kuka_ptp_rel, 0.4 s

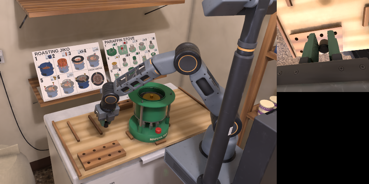R joints -52 31 98 -21 41 68, 411 374 168, 31 0 -95, -2 -100 -1, 21. Torso joints 567. Base. Camera -493 789 925, 72 -47 -52, -52 -85 5

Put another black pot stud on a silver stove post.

PTP_REL {A1 3.75, A2 -14.83, A3 9.27, A4 2.67, A5 4.21, A6 -6.80}
GRIP(0.1)
